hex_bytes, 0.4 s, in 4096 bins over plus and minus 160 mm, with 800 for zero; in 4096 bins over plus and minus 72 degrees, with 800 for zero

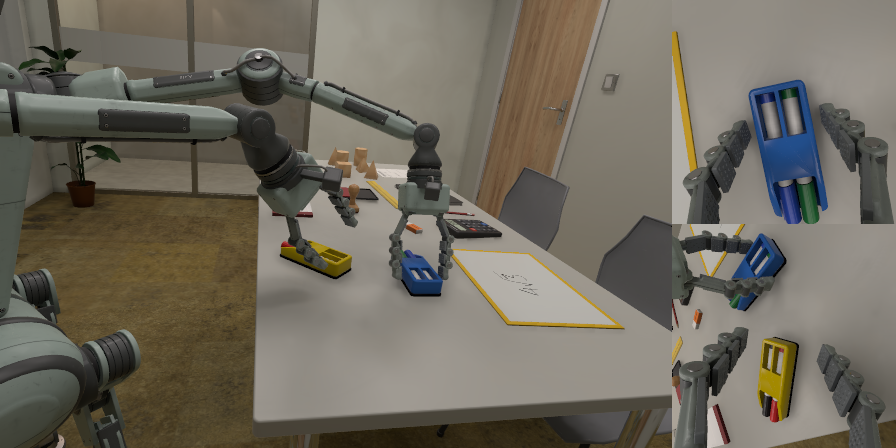R 21 254 613, 52 76 40, -50 64 -58, 78. L 189 324 664, 5 94 -33, -99 0 -16, 78. Camera 352, 3 35 94, 100 -10 0

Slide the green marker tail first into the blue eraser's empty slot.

8047F57F180080080053882180279F80080080054D
